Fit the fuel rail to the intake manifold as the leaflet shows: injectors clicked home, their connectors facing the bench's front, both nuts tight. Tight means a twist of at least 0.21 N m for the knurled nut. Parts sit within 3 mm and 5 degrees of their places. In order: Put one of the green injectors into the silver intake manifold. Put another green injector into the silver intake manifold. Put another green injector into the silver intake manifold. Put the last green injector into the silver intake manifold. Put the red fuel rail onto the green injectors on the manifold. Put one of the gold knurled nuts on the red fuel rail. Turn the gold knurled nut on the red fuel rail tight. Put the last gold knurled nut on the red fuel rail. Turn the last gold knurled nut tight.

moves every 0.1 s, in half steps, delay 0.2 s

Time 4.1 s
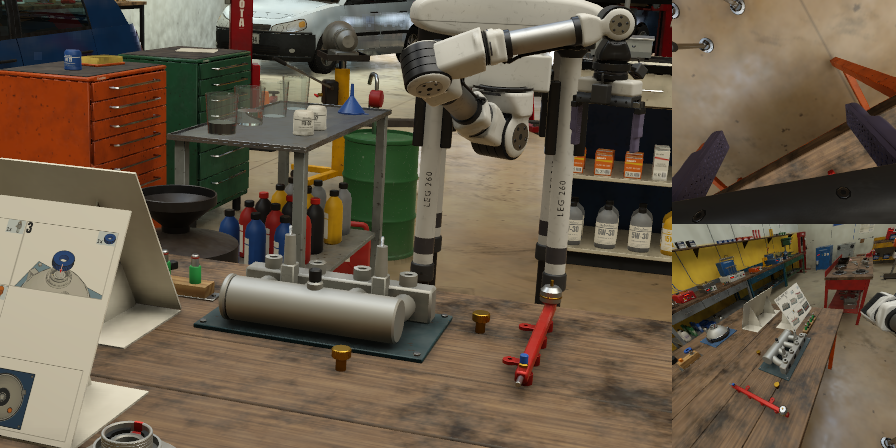C514 R633577740501600500578499437110e546543752

hold
R488502498500506500500
R469508494498514499494
R443514491495526497500
R420518487492538498496
R404522482492544498500
R398524481491548495496
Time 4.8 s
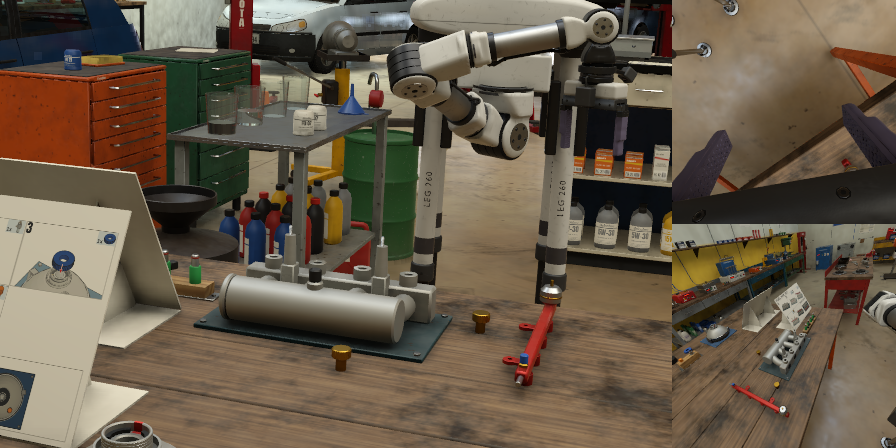C514 R622579738502600496565496424100e536546759

R396524480492550493500
R396522480492550493495
R395524482492548493500
R394524481492548493496
R394524479493548492500
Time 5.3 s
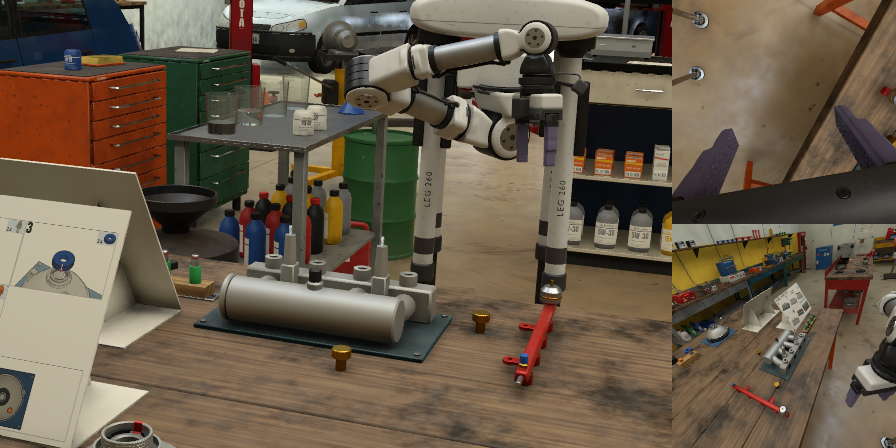C514 R594586732505599487524487404091e516556782

R394522479493548489496
R394522479493550489500
R394524481493550489496
R396524480494548487500
R396522480494548487495
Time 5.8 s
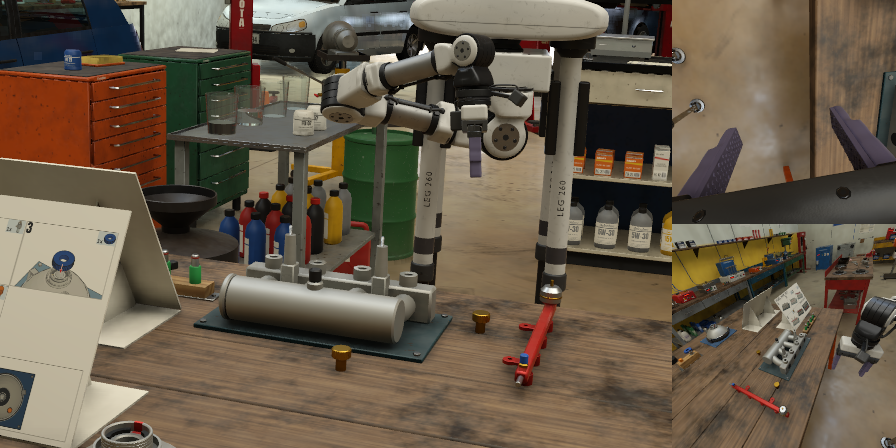C514 R565592727508597478477481405079e507567804

R394522481494548487500
R394522481494546485496
R394522481494546483500
R394522479494548483496
R394522479494548483500
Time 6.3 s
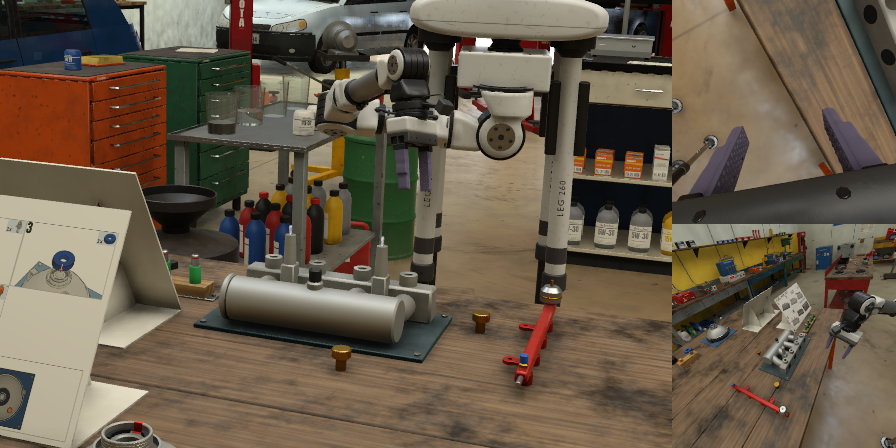C514 R536599721510595470436483425070e505577819

R396522480495546481496
R398522481495544481500
R401520481495542481500
R415516484497536485500
R438512488497528489500
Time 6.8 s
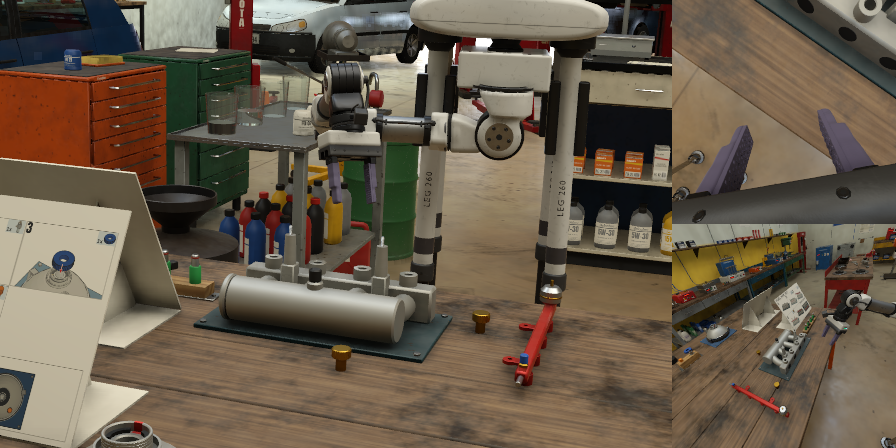C514 R509605716513591461409495459062e505584823

R465508492497516494500
R486504497499506497497
R498500499500502500497
R503498499500500500497
hold
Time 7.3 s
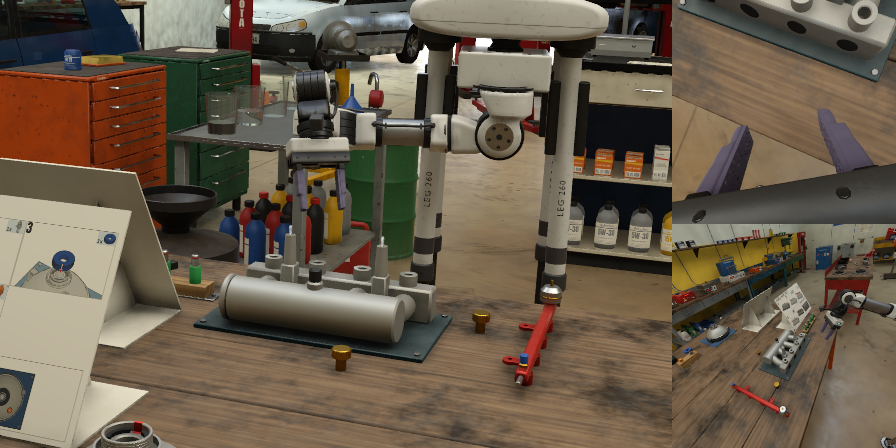C514 R499607714512590458404500472062e505586823

R500500500
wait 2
B501500500
B508498497
B520494491
B533490485
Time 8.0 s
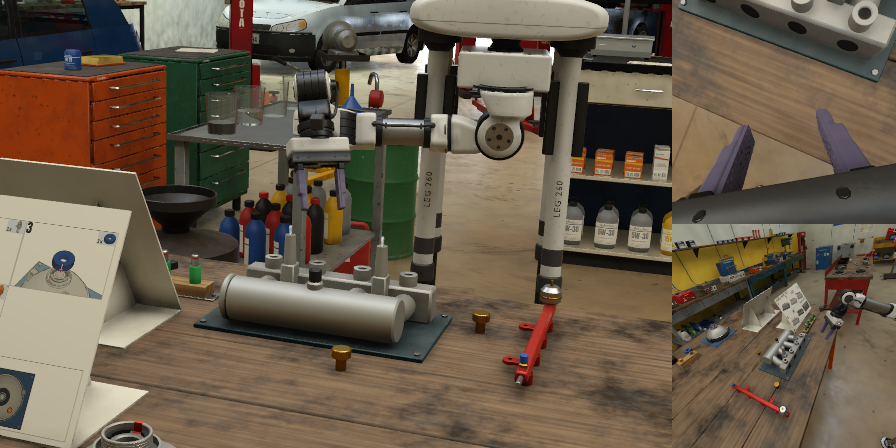C514 R499607714513590458404500472059e504586822

B544486481
B553484477
B558482475
B560482474
B558482475
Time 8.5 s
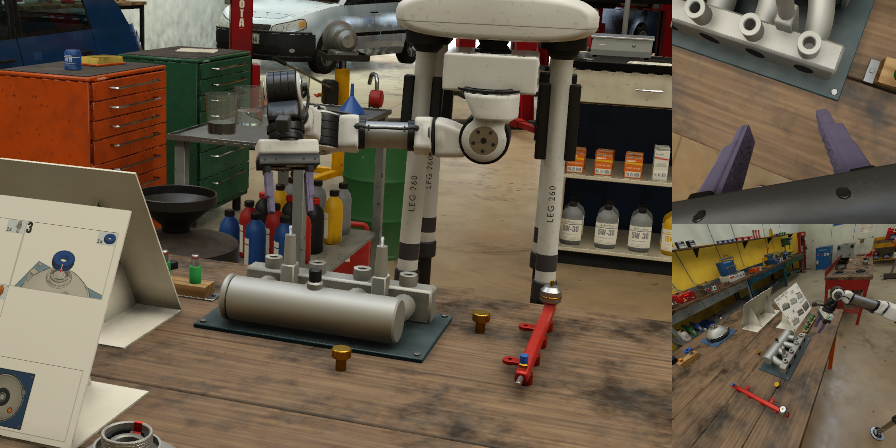C514 R479607701510590458402500479059e489586807

B553483476
B545486480
B535490484
B523493490
B510497495
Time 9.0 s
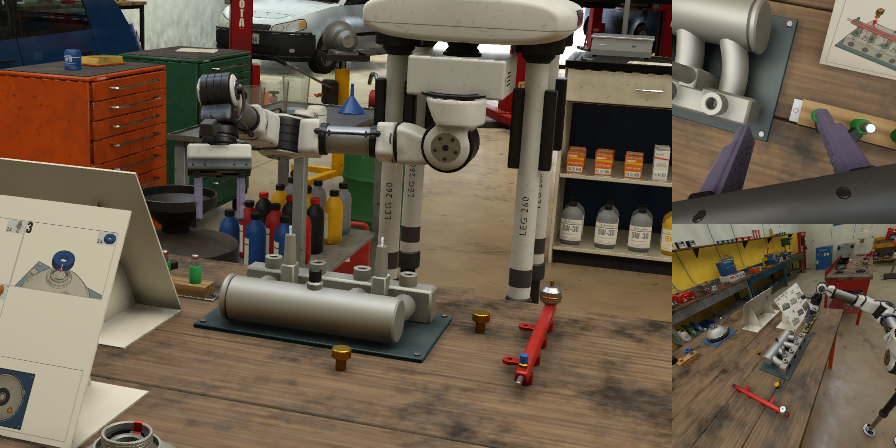C514 R451607686506590457401501487059e471586791

hold
hold
hold
hold
hold
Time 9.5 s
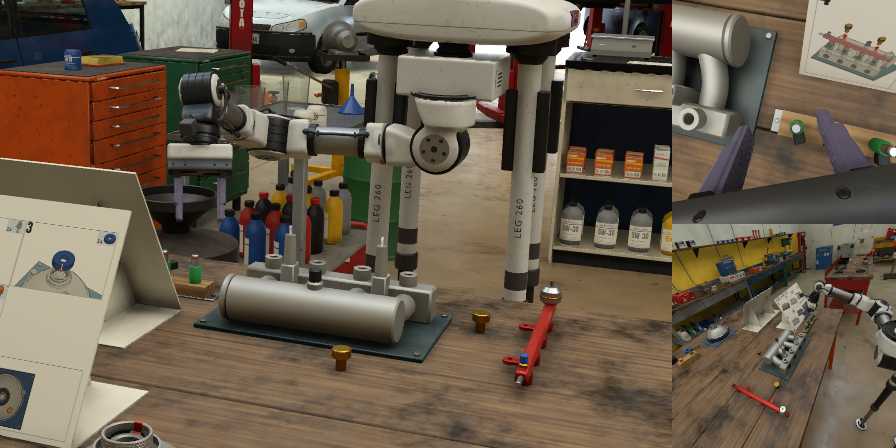C514 R447607684506590457401500488059e470586790

hold
R497518501500500500493
R496538500500500500482
R493554501
R490560501499498502477
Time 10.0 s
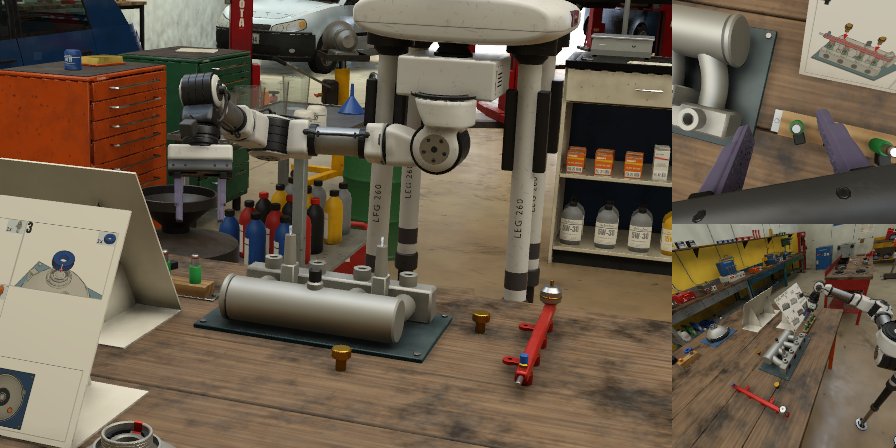C514 R446610684506590457401501488059e470588790

R492560502
R495556502
R497550501
R498548499
R498542499
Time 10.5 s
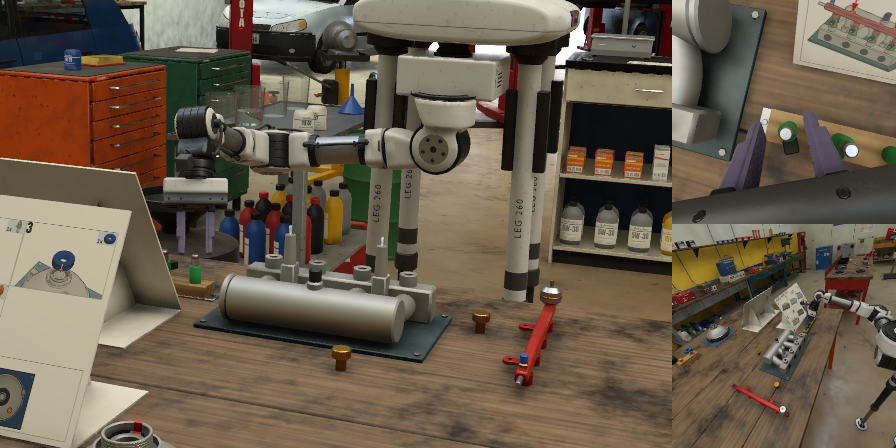C514 R445625684505590457401500487036e471596792

R500536500
R500522500
hold
hold
R500500500500500500464
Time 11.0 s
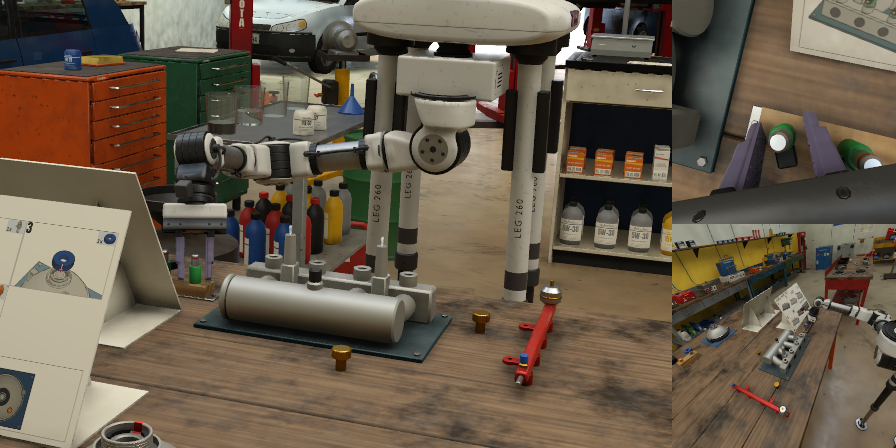C514 R445634684506590457401500487036e472600793

hold
hold
hold
hold
hold
hold
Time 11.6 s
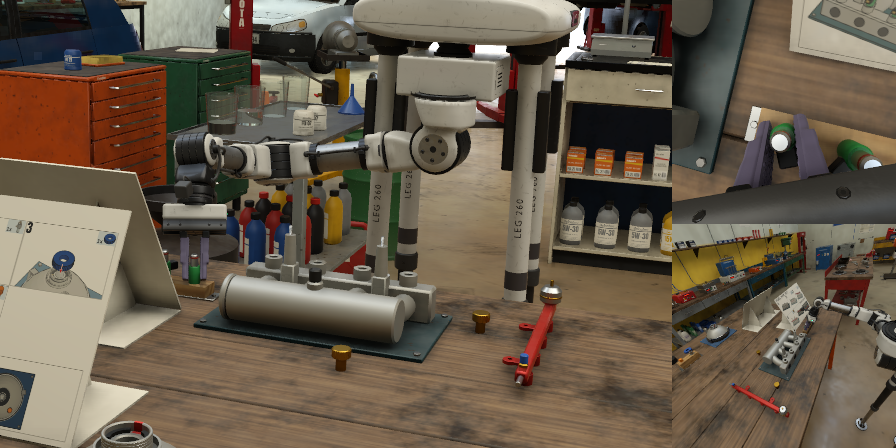C514 R445634684506590457401500487019e472600793

hold
R499482502
R500464500
R502440501
R503424502
R516412500502506501500
R537414500503514499500
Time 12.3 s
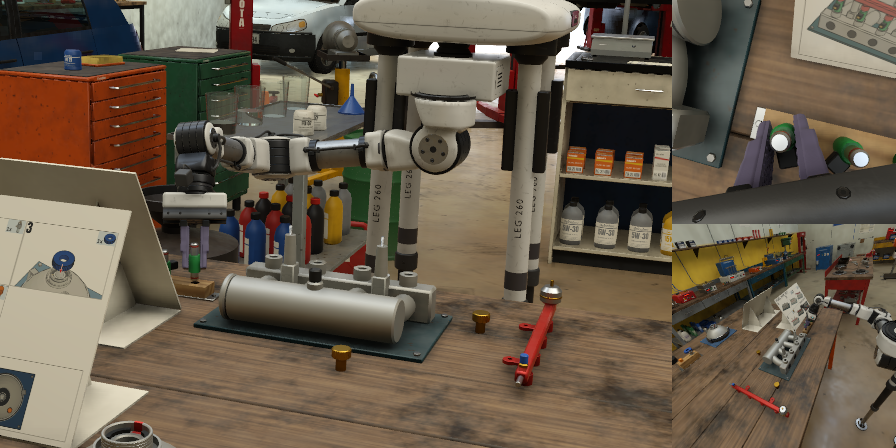C514 R445625684505590457401500487019e471594792

R566440501503528499500
R589472502502538501500
R601492500500540500500
R603500496498538499500e499488502
R603502489498530499500e495490484
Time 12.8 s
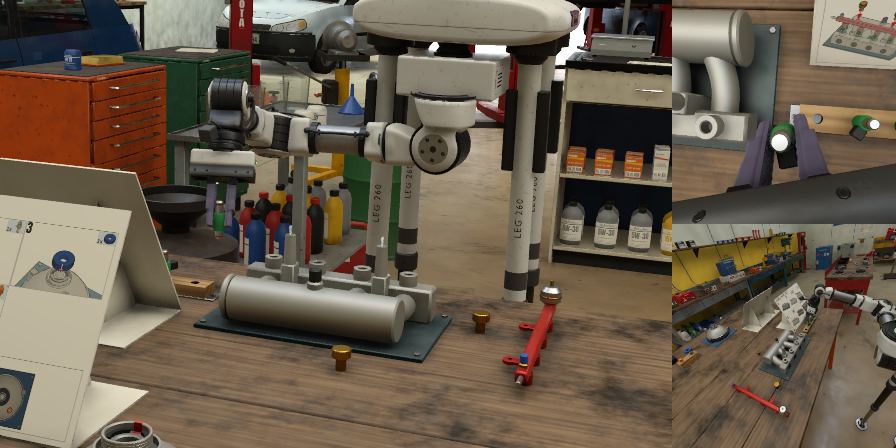C514 R460609685495590458401499510019e471583795

R604502483498520499500
R603502476501512498500
R602502470
R602502466
R602500466
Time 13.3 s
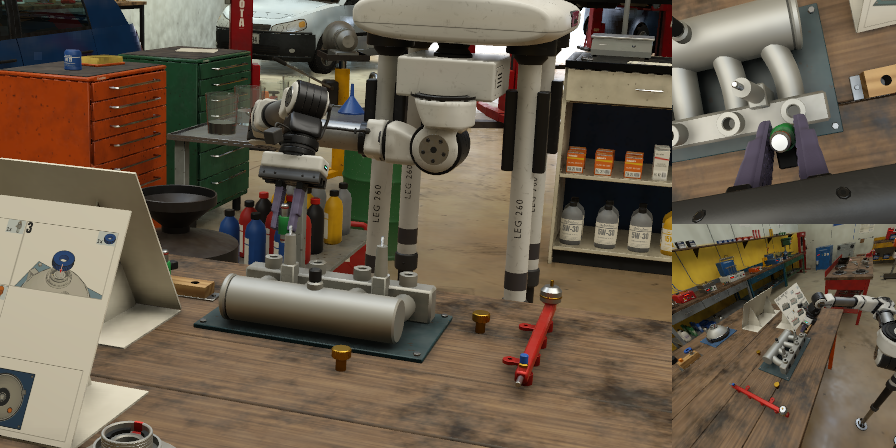C514 R488609681486590459405500531019e469578786

R602500466
R600500465
R596502465e504478403
R591504462
R581508459
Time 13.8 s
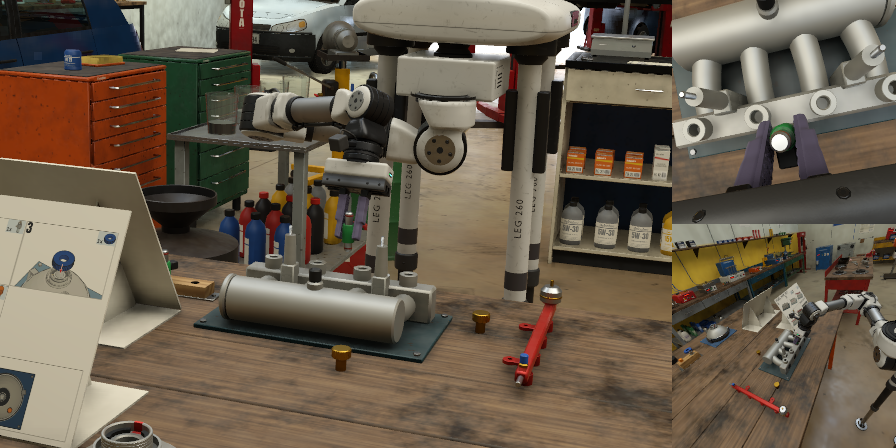C514 R516609671486590459405500531019e468570763

R570512457
R552512461
R536510470
R519504483
hold
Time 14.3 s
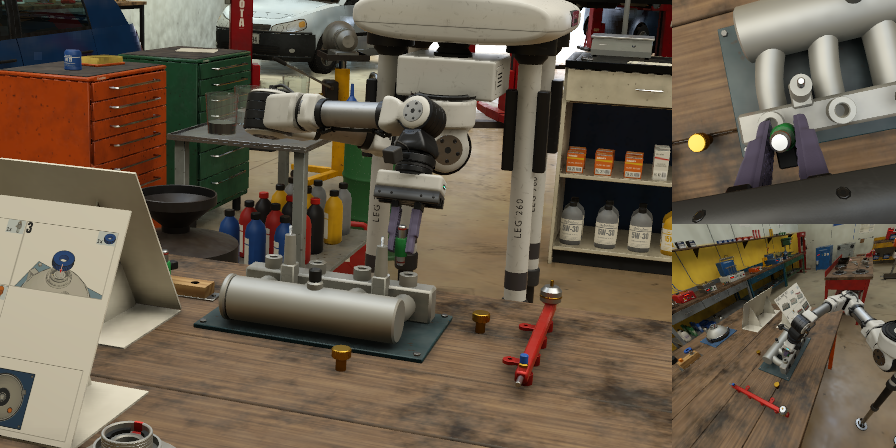C514 R535612661487590459405500531019e473567741

hold
hold
hold
R499510497499500502500
R500518496
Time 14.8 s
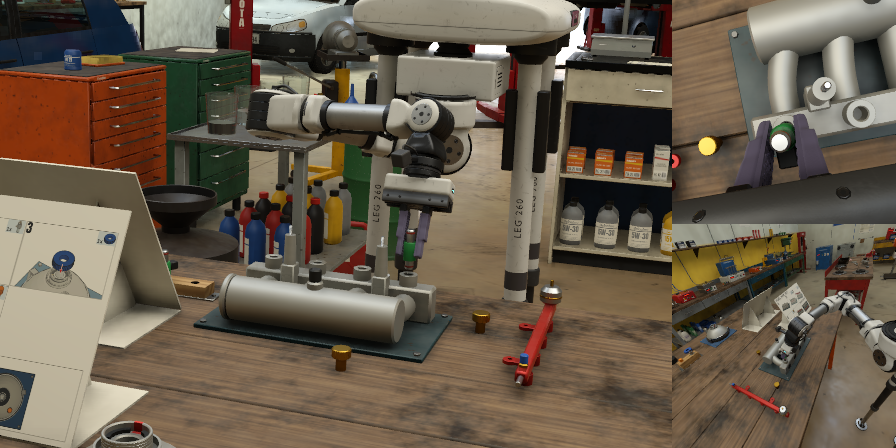C514 R536612660487590459405500531019e474566740

R500522496
R501520498
R500518500498500499500
R500518500
R500520500
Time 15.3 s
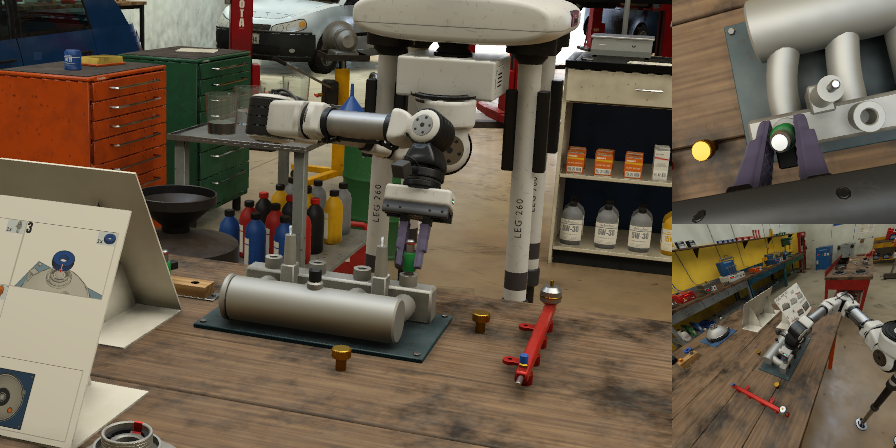C514 R536617659486590458405500531019e473569740

R500522500
R500524500
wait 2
R500516500
R500510500
R500502500
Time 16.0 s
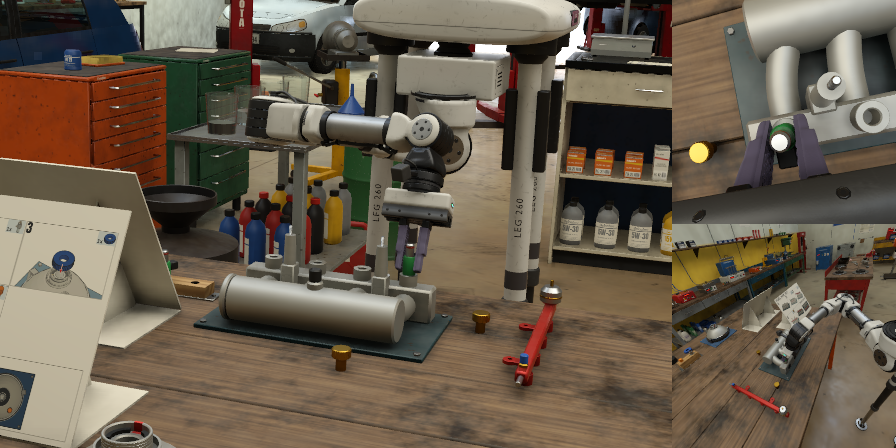C514 R536618659486589457405500531019e473569740

R502496501
hold
hold
hold
R500494500
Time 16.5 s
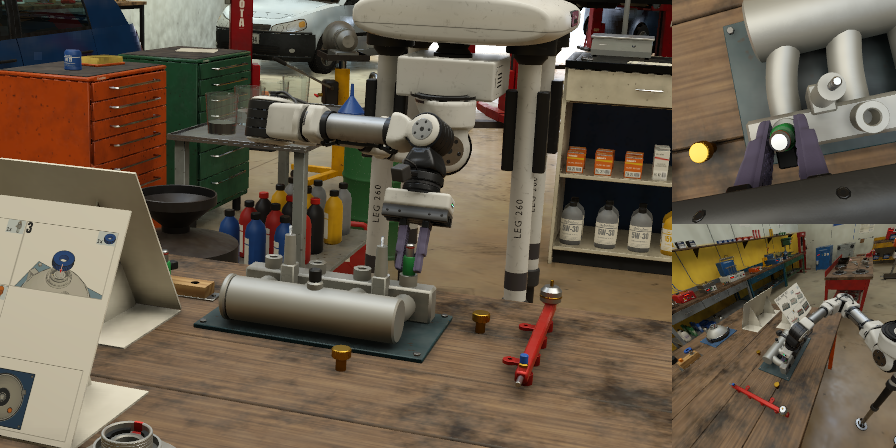C514 R536618659486590458405500531019e473569740

hold
R502492501
hold
hold
R500498500
R500502500502500501517
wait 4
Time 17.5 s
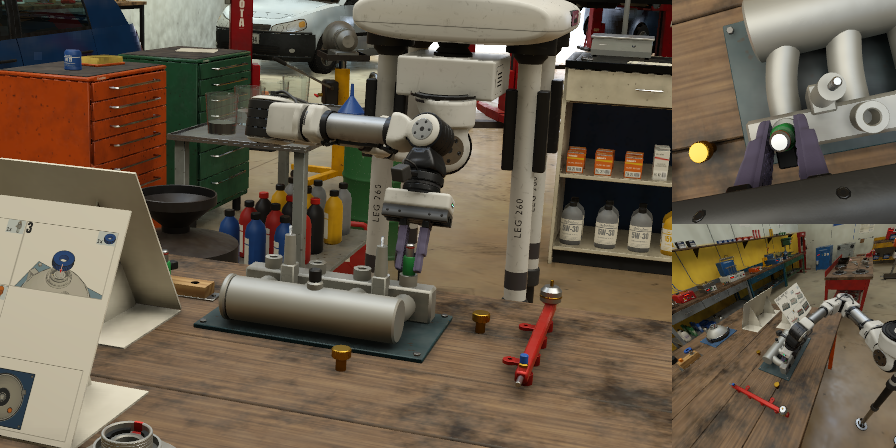C514 R536618659486590458405500531019e473569740

hold
hold
hold
R502484501
R502462501
R501436503
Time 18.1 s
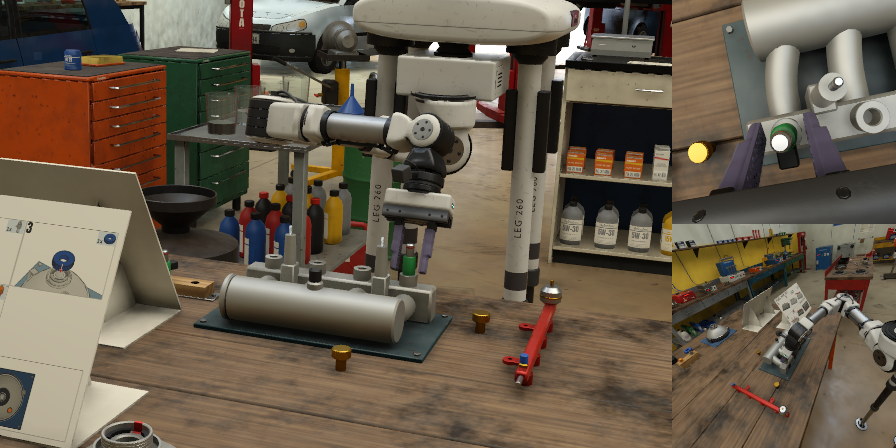C514 R536617659486590458405499531036e474568740

R496420502
R475418507500504500500
R450430515501508498500
R423460523501512498500
R406488527500514500500e480518572
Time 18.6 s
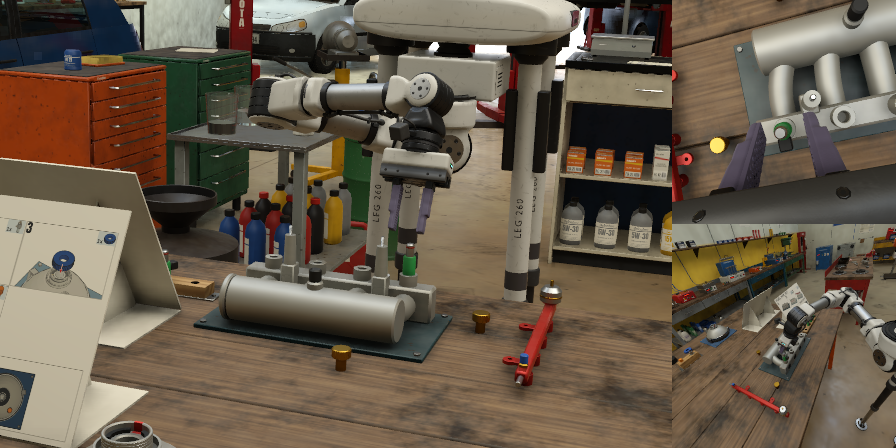C514 R531598661485590459406500533036e474560745

R399500528500514500500e481528574
R399502528500514500500
R398504530500514500500
R398504530502514501500
R399502528502514501500
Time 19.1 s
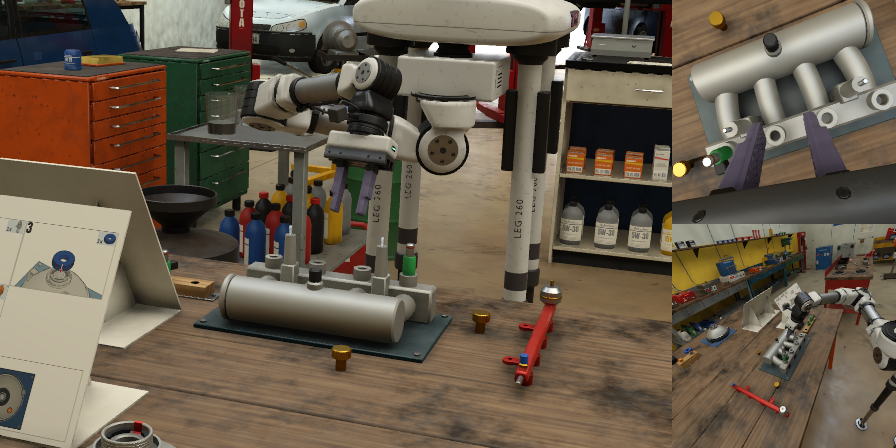C514 R504596668481590461411500545036e469566765

R399500528500514500500
R399502528499514502500
R399502528499514502500
R401502529500514500500
R399500528499514502500
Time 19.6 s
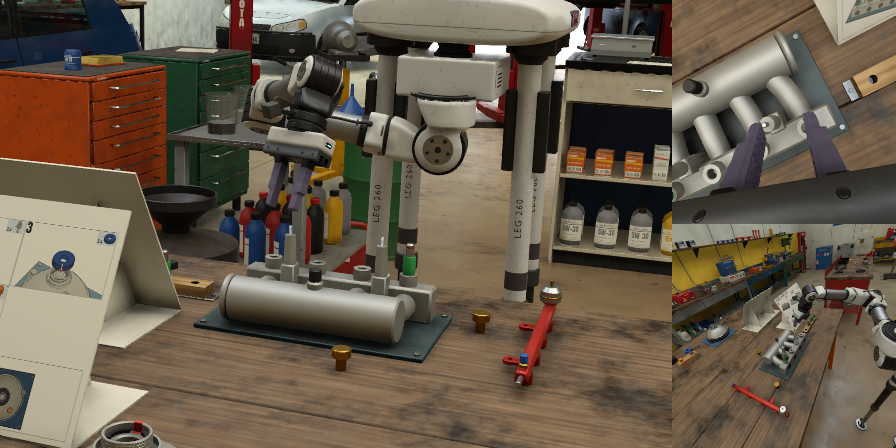C514 R477597675476590464417500556036e469570780

R399500528499514502500
R398502530499516502500
R398506530499516502500
R402512527497514501500
R407528526497512501500
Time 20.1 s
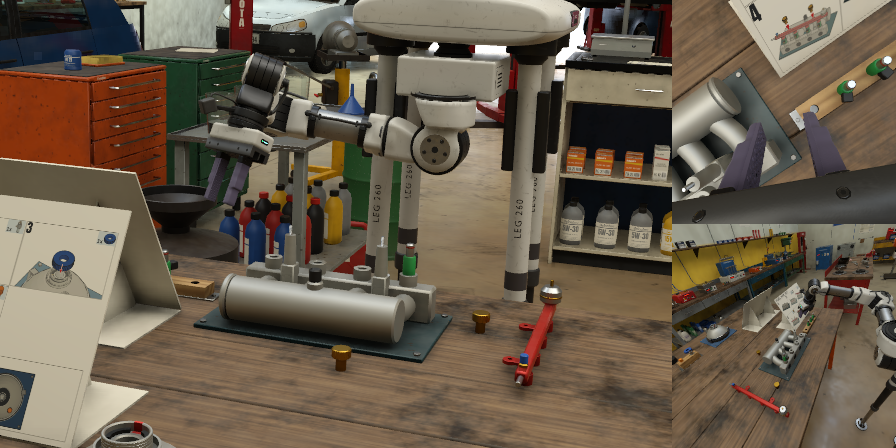C514 R449598683470590467426500567036e470573788

R415546523499512502500
R437566517499510502500e500544509
R459576511499506502500
R478568506
R492548502
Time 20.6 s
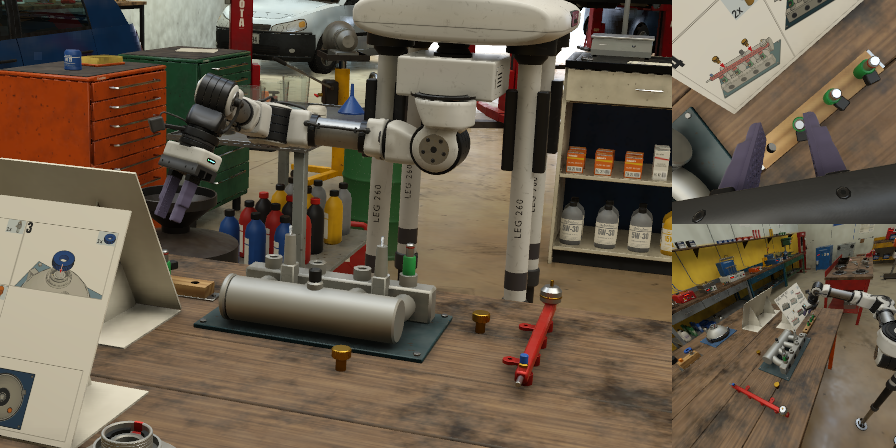C514 R430612688467589469432500573036e470582792

R500524500
hold
hold
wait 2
R499512502
R500528504
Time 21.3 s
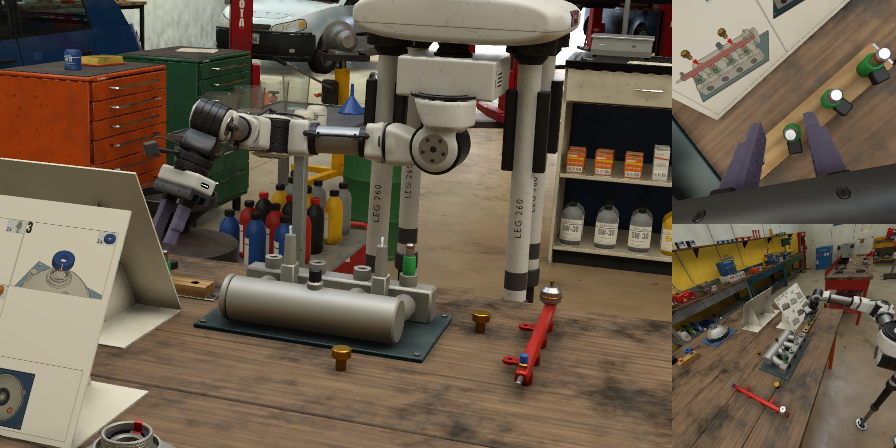C514 R429618689467589469432500574036e470585792

R500538504
R500540504
R499538502500502500500
R500536500
R500534500
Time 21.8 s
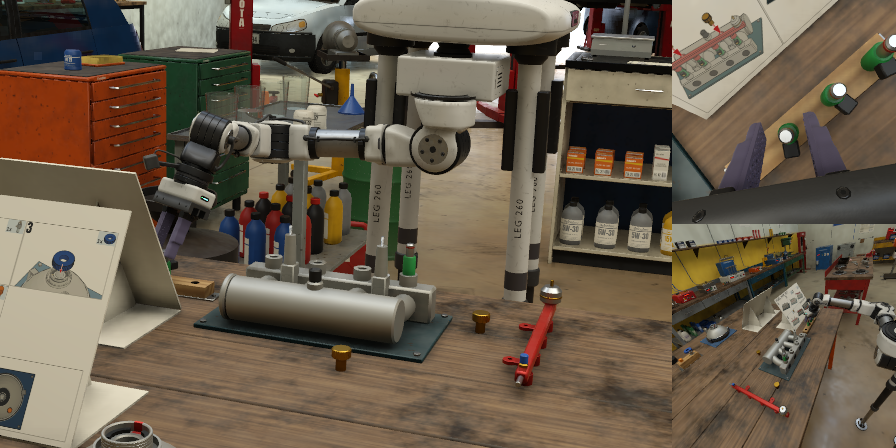C514 R429626690467589469432500574036e471590794

R499530502
R500518500
hold
hold
R500500500500500500464
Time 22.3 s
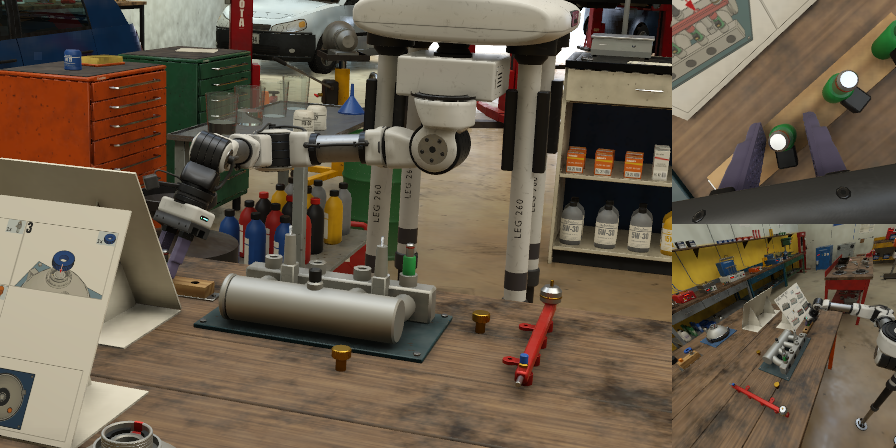C514 R429634690466589469433500574036e471593794

hold
hold
hold
hold
hold
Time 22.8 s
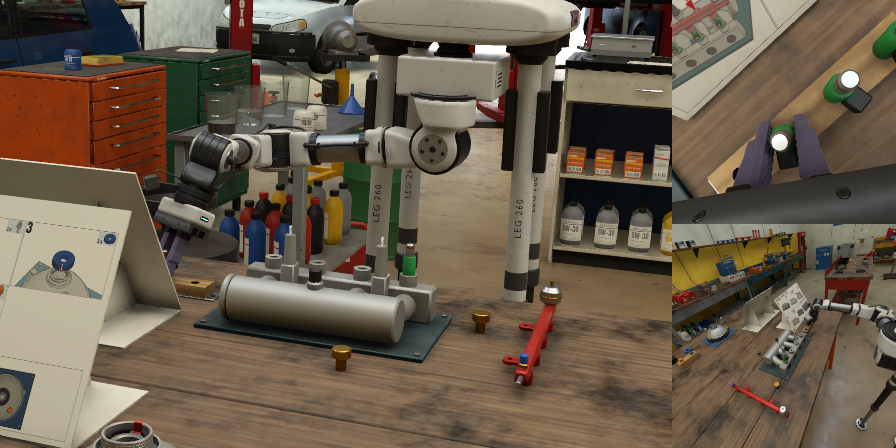C514 R429634690466589469433500574019e471593794

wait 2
R500484500
R500466500
R500444500
R503430499503498499500
R513416498503496499500
R529414498500492500500
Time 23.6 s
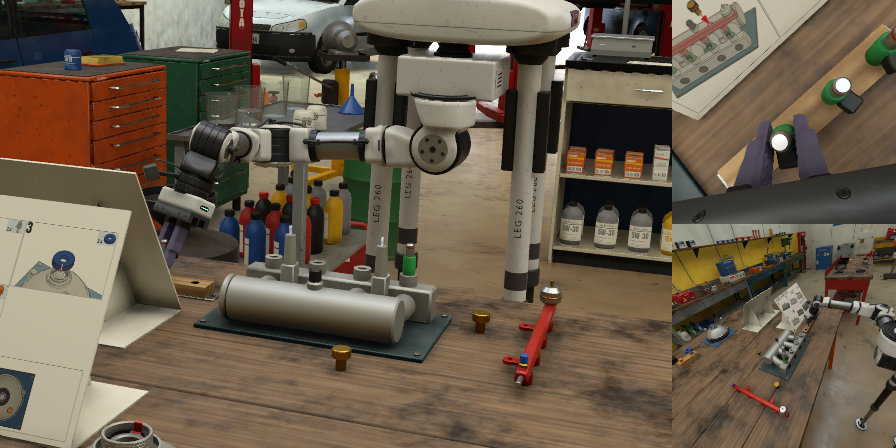C514 R429625690467589470433500574019e471587793

R559434494501480498500
R587464489503470499500
R601486488503466499500
R604498487501466498500
R605502486499466497500
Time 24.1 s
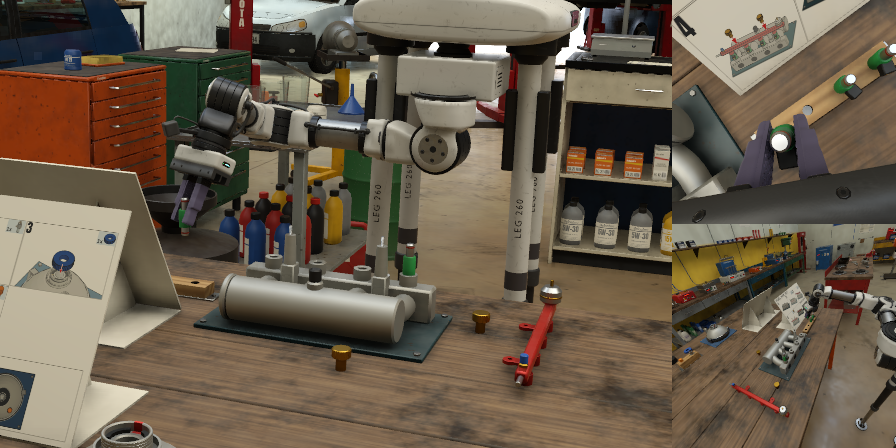C514 R443608688472590466421499562019e471580795

R606502484498466499500
R607502482498472499500
R604502479500478500500e492508477
R602502475500484500500e490502465
R598502473500490500500
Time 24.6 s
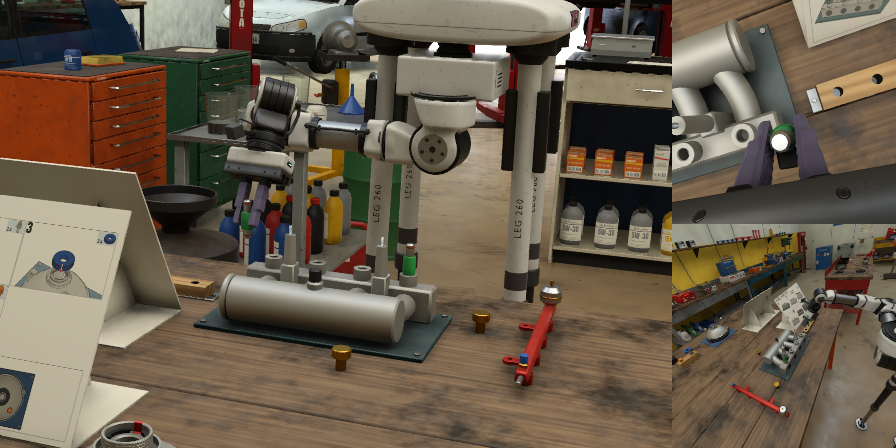C514 R472608684483589459407500537019e470582793

R597502470
R597502467
R591504464
R583506462
R576508460
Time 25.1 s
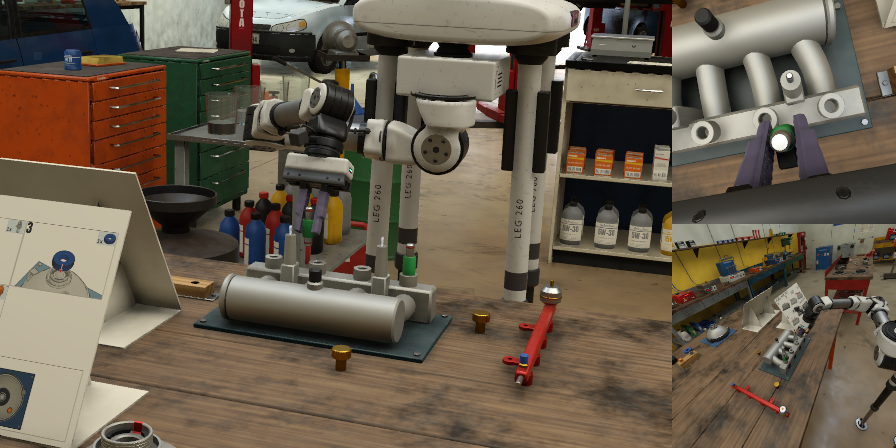C514 R498609676485589458405499531019e468577777

R567510460
R550512464
R532510472
R515504486
R505502496
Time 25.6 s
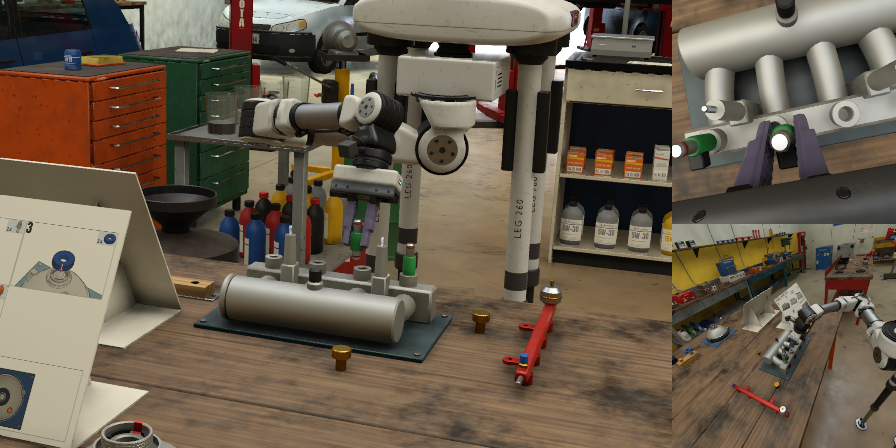C514 R516611666486590458405499531019e468573759

hold
R500500500
hold
R498508499498500499500
R498516499497498498500
R500520500
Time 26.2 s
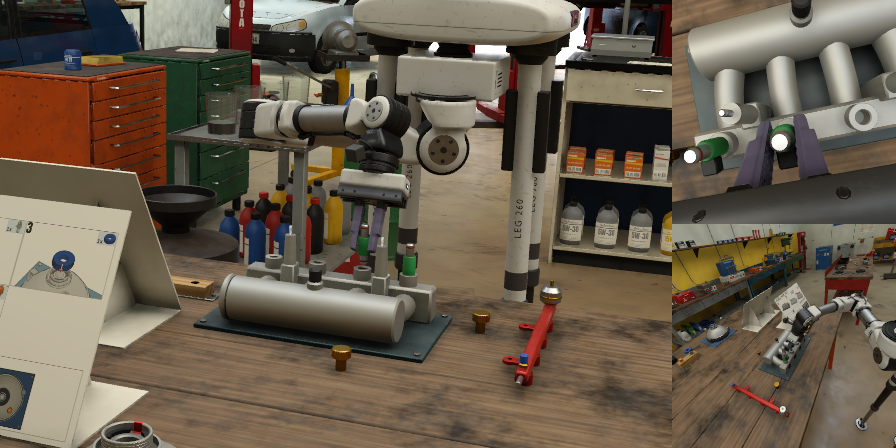C514 R517612665486589457405500531019e468574759

R500518500
R500520500
R500520500
R500518500
R500518500
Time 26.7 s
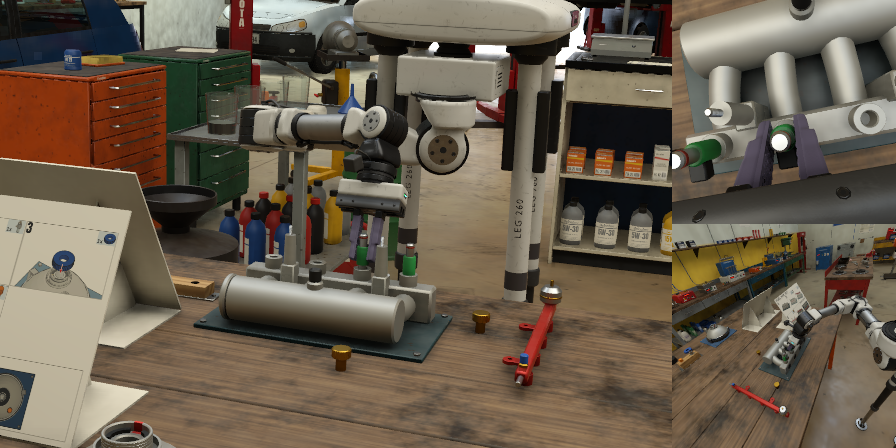C514 R517617665487589456405501530019e468577760

R500520500
hold
hold
R500512500
R500506500
R500500500
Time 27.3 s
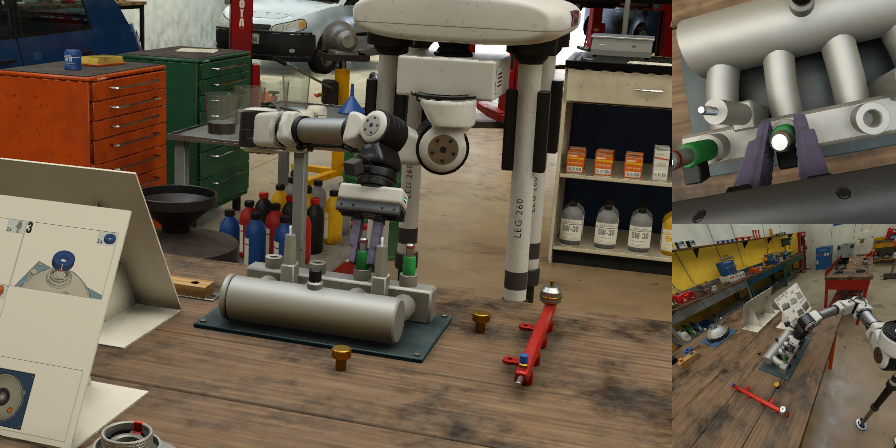C514 R517618665486589455405501530019e468578760

R500494500501500498500
hold
hold
hold
R500496500
R500500500501500498517
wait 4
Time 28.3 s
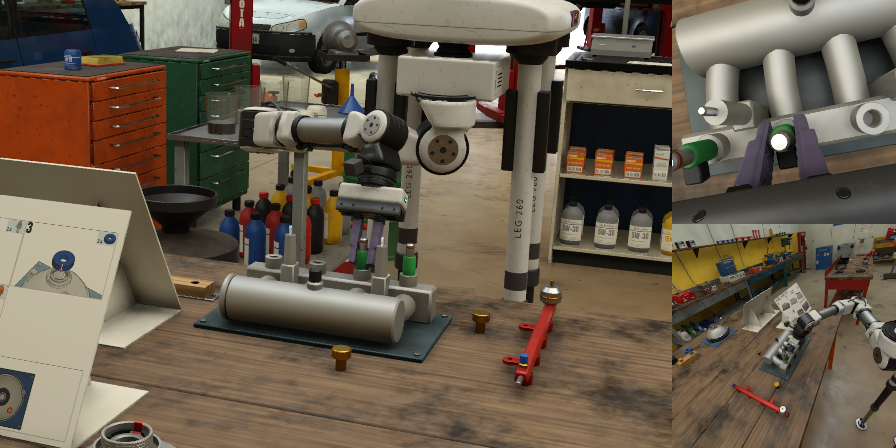C514 R517618665486589456405500530019e468577760

hold
hold
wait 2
R502482501
R502460501
R500432500
